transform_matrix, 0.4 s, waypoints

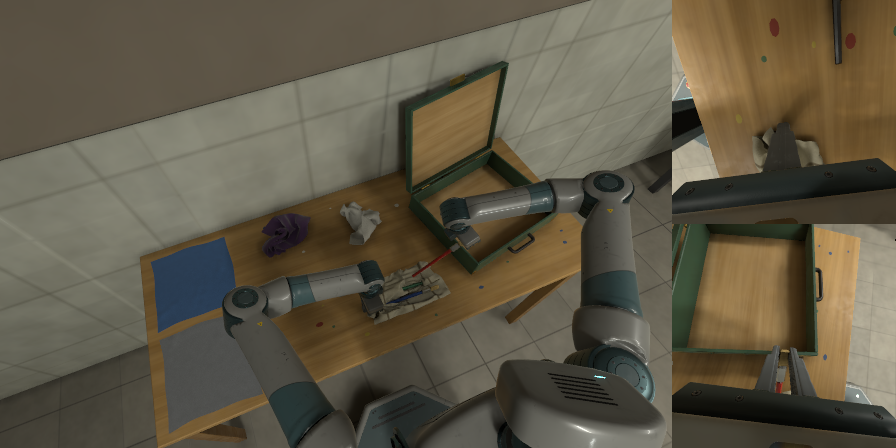R 546 -340 137, 4 -42 -91, -100 -9 -1, 18. L 496 33 14, 0 0 -100, 100 0 0, 0. Base. Camera 139 231 1168, 52 -16 -84, -36 -93 -4
right matrix: 0.077 -0.996 0.045 0.546 -0.903 -0.089 -0.421 -0.340 0.423 -0.008 -0.906 0.137; gripper: 0.018
left matrix: 0.001 1.000 0.002 0.496 1.000 -0.001 -0.002 0.033 -0.002 0.002 -1.000 0.014; gripper: 0.000
base: 0.000 0.000 0.000

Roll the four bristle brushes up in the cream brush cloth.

right matrix: 0.065 -0.997 0.029 0.523 -0.928 -0.071 -0.367 -0.351 0.368 -0.003 -0.930 0.137; gripper: 0.009
left matrix: 0.001 1.000 0.001 0.496 1.000 -0.001 -0.003 0.034 -0.003 0.001 -1.000 0.013
